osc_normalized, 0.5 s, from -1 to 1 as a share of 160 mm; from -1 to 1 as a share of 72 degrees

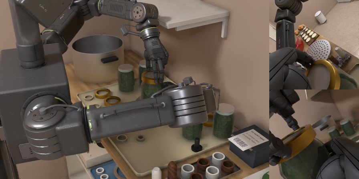R 404 119 232, -93 25 -26, 25 97 0, 77, tips 13 -8 103, 17 87 105, 4 77 106, -10 78 102, -23 75 92. L 414 119 304, 1 -2 -100, -8 100 -2, 67, tips 14 -1 105, 20 -81 105, 5 -80 105, -9 -36 47, -18 -35 42. Base. Camera 99 -882 832, 21 85 -49, 97 -26 -3

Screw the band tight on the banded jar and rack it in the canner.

[0.000, 0.000, 0.000, 0.000, 0.000, 0.000, -1.00, -0.002, -0.206, -0.025, 0.001, 0.110, -0.017, 0.001, 0.083, 0.010, -0.003, 0.039, -0.001, 0.002, 0.015, -0.008, 0.000, 0.000, 0.000, 0.000, 0.000, 0.000, -0.30, 0.000, 0.000, 0.000, 0.000, 0.000, 0.000, 0.000, 0.000, 0.000, 0.000, 0.000, 0.000, 0.000, 0.000, 0.000, 0.000, 0.000, 0.000]
